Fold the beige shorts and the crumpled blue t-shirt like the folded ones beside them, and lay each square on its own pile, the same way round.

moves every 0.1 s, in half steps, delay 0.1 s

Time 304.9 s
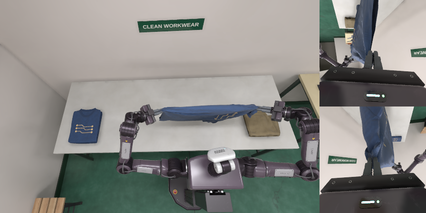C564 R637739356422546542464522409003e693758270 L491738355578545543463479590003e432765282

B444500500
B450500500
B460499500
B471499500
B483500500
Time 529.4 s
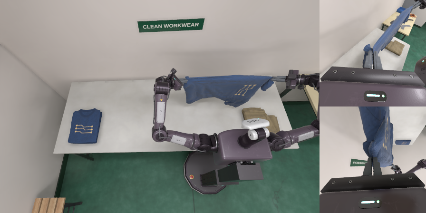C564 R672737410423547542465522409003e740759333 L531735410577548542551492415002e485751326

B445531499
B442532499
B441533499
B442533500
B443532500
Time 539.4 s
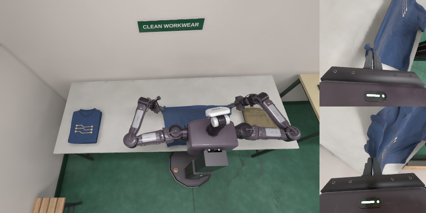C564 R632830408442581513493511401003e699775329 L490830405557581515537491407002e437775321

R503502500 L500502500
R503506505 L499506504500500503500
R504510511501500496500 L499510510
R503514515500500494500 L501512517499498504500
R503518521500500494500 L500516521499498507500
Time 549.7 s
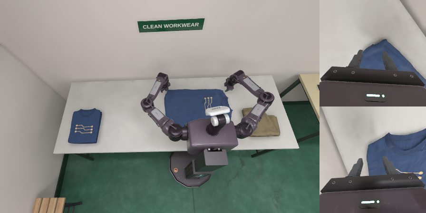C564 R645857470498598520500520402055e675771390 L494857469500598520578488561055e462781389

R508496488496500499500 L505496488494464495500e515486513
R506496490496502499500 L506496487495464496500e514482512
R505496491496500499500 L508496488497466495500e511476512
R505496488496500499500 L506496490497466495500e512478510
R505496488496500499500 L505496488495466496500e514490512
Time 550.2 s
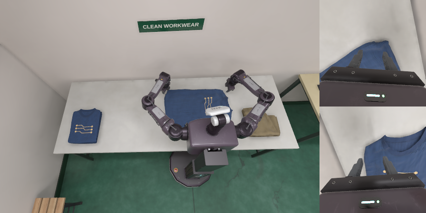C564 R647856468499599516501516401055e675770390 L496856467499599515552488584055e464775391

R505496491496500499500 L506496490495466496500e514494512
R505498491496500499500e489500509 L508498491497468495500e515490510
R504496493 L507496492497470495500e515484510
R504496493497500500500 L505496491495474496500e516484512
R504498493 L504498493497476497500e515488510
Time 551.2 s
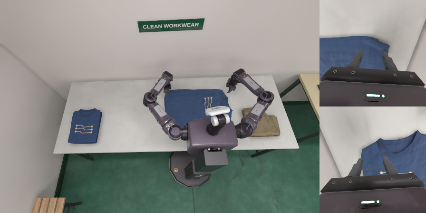C564 R649856465500599510501510401055e674768390 L499856464499600509504491600055e467767393

L501500496498492499500
R500498497
hold
L500498497
hold
B499500500
B493500500
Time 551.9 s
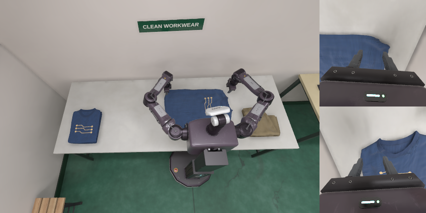C564 R649856465500600509501509400055e674768391 L499856464500600508499492600055e468767394

L500498497 B482499500
B469499499
B457498499
B448498498
B442497498
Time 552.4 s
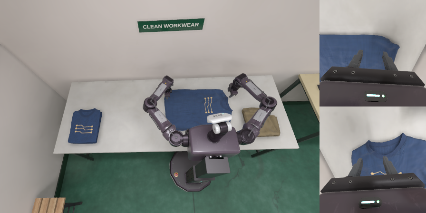C564 R650856449500600509500509400055e675768377 L500856449500600508500492600055e468767381

B439498498
B439498499
B443498499
B449497499
B456498498
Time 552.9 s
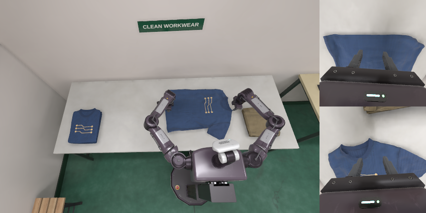C564 R653855415500600510500510400055e676768344 L503855415500600508500492600055e471767349

B466499499
B479499499
B491499500
hold
hold
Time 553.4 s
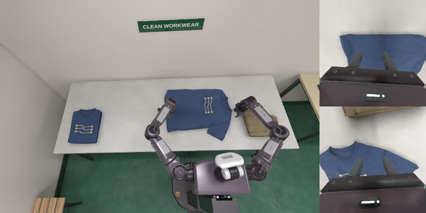C564 R654856402500600510499510400055e677769328 L504855402500600508500492600055e473768333

hold
hold
hold
hold
hold
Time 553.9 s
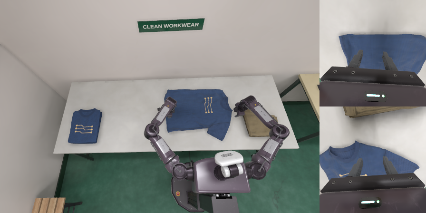C564 R654855402500600510500510400055e678768327 L504855402500600508501492600055e472767333

hold
hold
R498508506500498500500 L500508487500498500500e503500503
R496518517497496500500 L500518476497496500500e500498500
R495532527494492500500 L498532469496492499500e500504500
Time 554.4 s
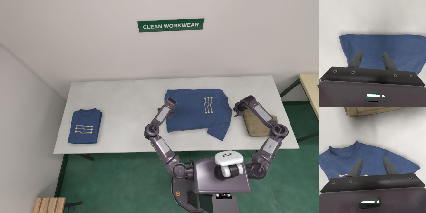C564 R654857404500600509500509400055e677769328 L504857401500600507500493600055e471767333

R494542534493490499497 L497544466496490499497
R494548534494490498500 L497550466494490500500
R495550527496490499500 L499552470493490499500
R498552514494488500500 L498552477496488499500
R499552507494490500500 L500552484496490499500
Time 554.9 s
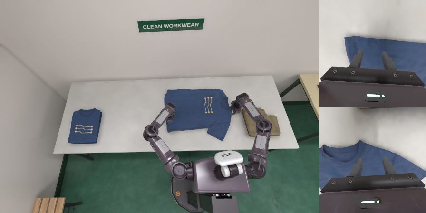C564 R653870413500600502510502401052e661776339 L504870393500600502490498599052e470771332

R499552502497494500500 L501552490497494500500
R498552496 L501554496
R500544494501500498500 L500544497
R500530494 L500530497500500500500
R501512493 L501514498
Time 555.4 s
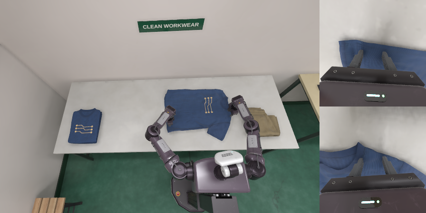C564 R652885414500600500514500401052e647787343 L504884392500600500486500599052e472779334

hold
hold
hold
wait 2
R499498489 L498498499
R499498486
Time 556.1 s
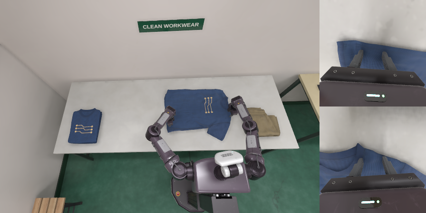C564 R653886414500600500514500401052e645789343 L504886392500600500486500599052e473780334

R499496489
hold
hold
hold
R499500492 L500500500
R499502492 L501502498
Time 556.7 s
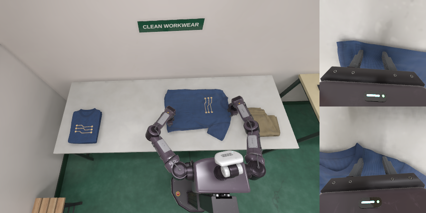C564 R653886414500600500514500401052e647788343 L504886392500600500486500599052e473780334

R499502492 L500504497
R499500492 L500504497
R499500492 L500504497
R499500492500500500495 L500504497500500500492
R501500493 L500504497
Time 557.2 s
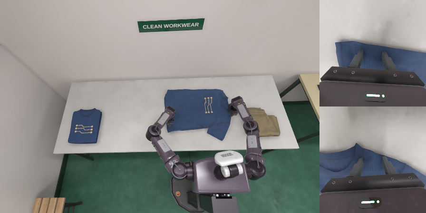C564 R653887413500600500514500401052e647789343 L504887392500600500486500599052e474781334

R499500492
R499500492500500500497 L500502497
R499500492500500500490 L501502496500500500503
R498502493
R499502492500500500510 L500502497
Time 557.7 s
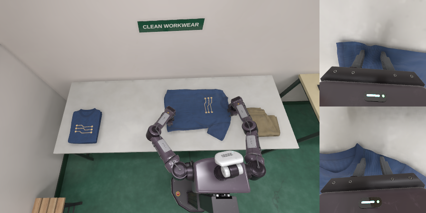C564 R653887413500600500514500401037e645790343 L504888392500600500486500599044e474781334

hold
hold
L500504497
R498500493500500500492 L500504497500500500492
hold
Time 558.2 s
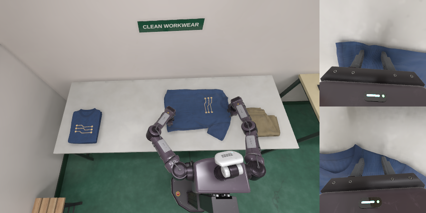C564 R653888413500600500514500401047e644790343 L504888392500600500486500599047e474781334

R498502493 L500502497
hold
hold
R499502489500500500503 L501504496500500500503
R499504489500500500497 L501504496500500500497
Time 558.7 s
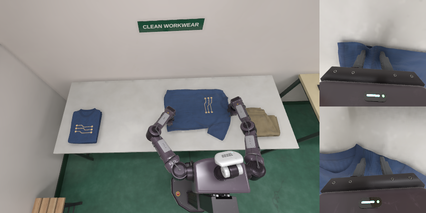C564 R653888414500600500514500401039e643791343 L503888392500600500486500599039e474781334

L500502497
R499502492500500500495
R499502492
R499504492500500500495 L501504498500500500493
hold
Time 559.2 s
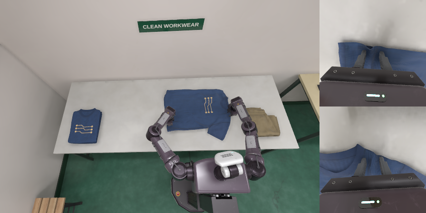C564 R653888414500600500514500401035e644790343 L503888392500600500486500599036e474782334

R501504490500500500495 L501502496500500500496
hold
R499504492498500499494 L500504497500500500494
hold
R498502490500500500490 L500504497500500500490
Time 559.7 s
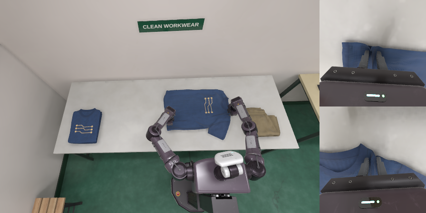C564 R653888414500600500514500401020e644791343 L504888392500600500486500599020e474782334

R499504489500500500490 L500504497500500500490
R501504490500500500495 L501504496500500500495
R501504490499500502495 L501504496500500500495
L500502497499500502495
R499502492 L500504497
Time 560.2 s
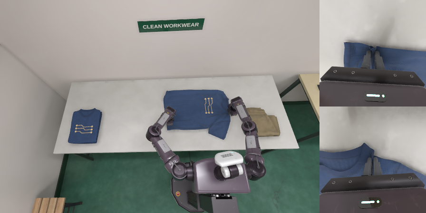C564 R653888414500600500514500401004e644791343 L504888393500600501486499599011e474782334

hold
R499504492
hold
hold
hold
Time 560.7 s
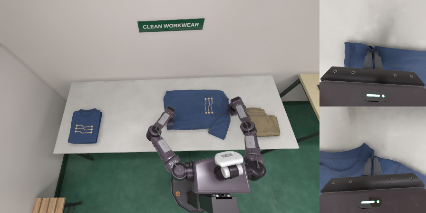C564 R653888414500600500514500401004e643791343 L504888393500600500486500599005e474782335

hold
hold
R501502490
hold
R499504492
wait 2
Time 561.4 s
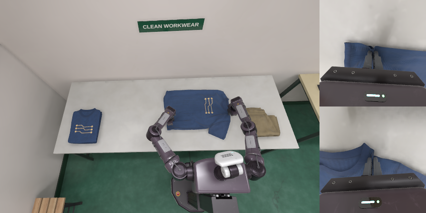C564 R653888414500600500514500401004e643791343 L504888393500600500486500599005e474782334

hold
hold
hold
R499502492
hold
R499504492
hold
hold
hold
hold
hold
hold
R499502492
hold
R499504492
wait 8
R499502492
hold
R499504492
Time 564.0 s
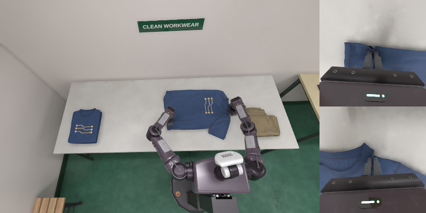C564 R653888414500600500514500401004e643791343 L504888393500600500486500599005e474782335

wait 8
R499502492
hold
R499504492
hold
hold
R501498493503500500500 L498498499501500498500
R500488494504500501500 L499490502504500498500
R500476497506502502500 L498476506506500500500
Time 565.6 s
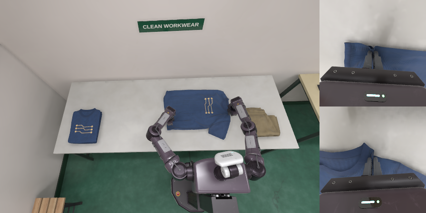C564 R653888414500600501514501401004e645790343 L503888393500600501486499599005e474781334

R498466499507502504500 L496466507507502498500
R497456503509502505500 L497458510510502498500
R498450506509502505500 L495452515513500498500
R497444510512502505500 L495446522513500498500
R497442513513502506500 L493444523513500498500
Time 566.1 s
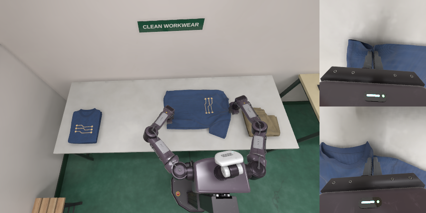C564 R652878416497600508512508401004e658783340 L503878396502600509487492599005e468777331

R497442516512502508500 L495442525513502498500
R497442516513502506500 L495442525514502496500
R497442516513502506500 L493442526514500496500
R497442519513502506500 L493444526515500497500e494476492
R496444520515502505500e511482494 L495444527517502499500e494476492
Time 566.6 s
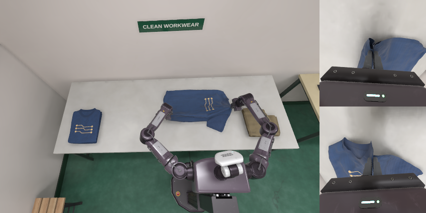C564 R651862421491598520510521403004e668776335 L501862404505598521487480597005e463772326

R496446520516502506500 L495444530517500499500
R498444524517504504500 L494444532517500499500
R499448523517504504500 L494446532518500500500
R496444526519504503500 L494446534518498500500
R496446526519504503500 L494446534518498500500
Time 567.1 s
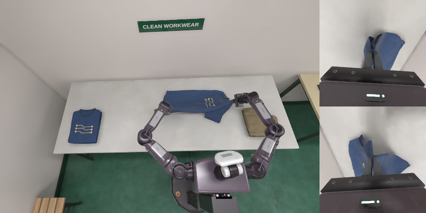C564 R650847428487593535506536407004e674771331 L500847413506593537487464592004e460767323

R495446527519504503500 L494446534518500500500
R496446529519504503500 L496448536518500500500
R495444530519502506500 L493446539518498500500
R496448529517504504500 L493446539518500500500
R495448530519504503500 L495448540520500501500
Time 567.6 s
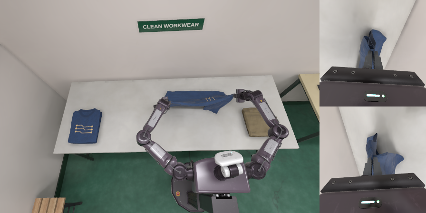C564 R649832437486585551501552415004e677769328 L498833424506585552486449585004e459764321

R494448532519504503500 L495450540518498500500
R495452530519504503500 L494452537517500499500e509488508
R496456529516502503500 L496456536517500499500
R499464523513502503500 L496464529516500500500
R497470519511502502500 L499470523513500500500
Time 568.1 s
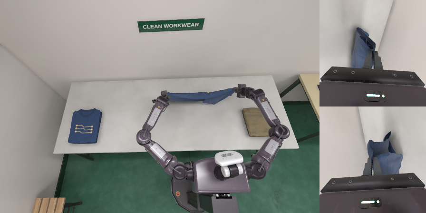C564 R648819446486575565497565424004e677768328 L496819435506575566486435575004e460762321

R497478513509502502500 L498476517508498499500
R497482510507502501500 L498482511506498500500
L499490504
R500496497
hold
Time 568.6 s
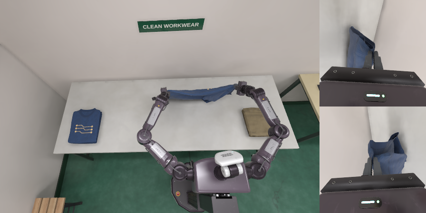C564 R648814450486570570495570429004e677767328 L496814440505570571485430570004e461761322

hold
hold
R500498497
R500498500
R500498503
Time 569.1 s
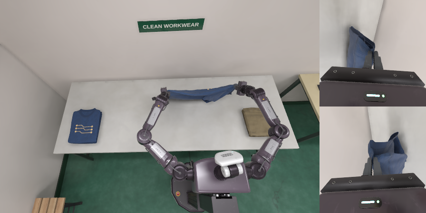C564 R648814450486570570495570429004e677767328 L496814440505570571485430570004e461761322

hold
hold
L500498494
hold
hold
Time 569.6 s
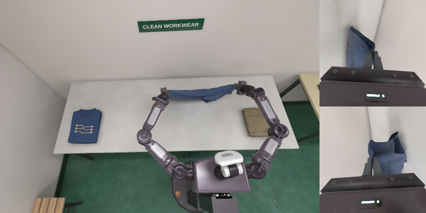C564 R648814451486570570495570429004e676767329 L496814440505570571485430570004e460761322

hold
hold
hold
hold
R500498494
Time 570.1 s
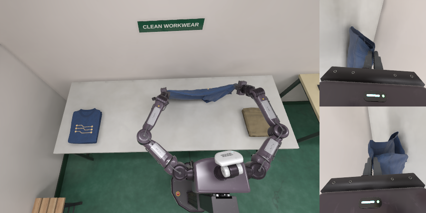C564 R648814451486570570495570429004e676767329 L496814440505570571485430570004e460761322

hold
hold
R500498497
R500500494 L501500496
R499502492 L501502493
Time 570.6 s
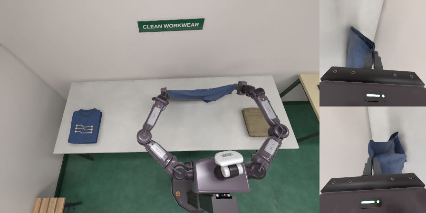C564 R648814451486570570495570429004e676767329 L496814440505570571485430570004e460761322

R500504487 L499504489502500501500
R500506484e503496497 L497506485
R500508482503500500500e507500495 L499510480502500501500
R500510479 L500512479502500501500
R498514475501500498500 L500514479502500501500
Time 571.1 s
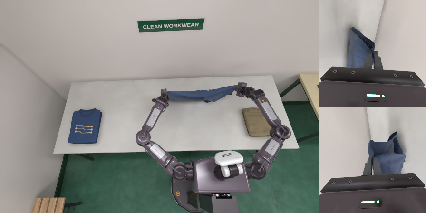C564 R648816448486569571495571429004e679767326 L496816437505570572486430570004e458762320

R498516475503500497500 L500516476503500503500
R498518472 L498520472
R499520467503500500500 L498520469503500503500
R500522466504500498500 L499520467
R500526463504500498500 L499524465503500503500
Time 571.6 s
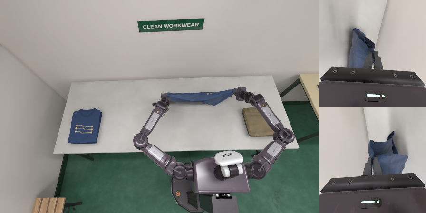C564 R647821441487568572496572431004e684770321 L496822431503568573487428568004e454765315

R499526462504500498500 L500526463503500503500
R498528459 L499528462503500503500
R497526461504500498500 L499526462503500503500
R500528460 L499528462503500503500e489508482
R500528460504500498500 L499528462505500504500e490504481
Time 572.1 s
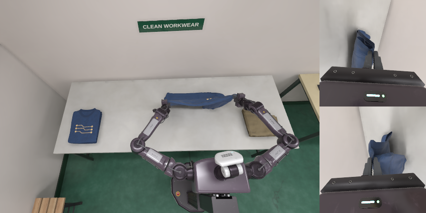C564 R647829431489566574497574433003e690774313 L495829421501567575489426566004e450769309

R500528460504500498500 L499526462
R499528462503500497500 L499526462504500501500
R499526462503500497500 L499528462503500503500
R499528462504500498500 L497530463503500503500
R499530462504500498500 L497528463503500503500
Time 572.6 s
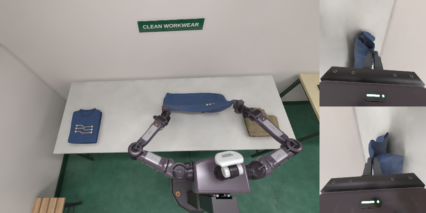C564 R647837420490564576499576435003e695776305 L495838411500564577491424564004e446771302

R499530462 L499530462503500503500
R499528462503500497500 L499530462503500503500
R499528462504500498500 L499530462503500503500
R499530462504500498500 L499528462
R499530462 L497530461503500503500
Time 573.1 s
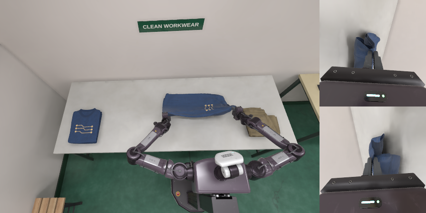C564 R646846410492562578500578438003e698779298 L495846401498562578493422562004e443774295

R499530462504500498500 L499530462
R499530462 L497530463503500503500
R499528462503500497500 L500530463503500503500
R500528463 L499530462503500503500
R500530460504502498500 L499528462
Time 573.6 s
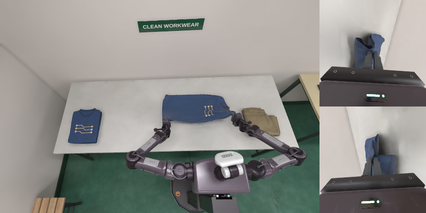C564 R646855400493560580502580440003e699781293 L494855391497560580495420560004e442777289

R500528460 L499528462503500503500
R500526460504500498500 L500528460
R500528460 L500526460503500503500
R500526460503500497500 L500526460504500501500e501516490
R500524460e500502500 L500526460504500501500
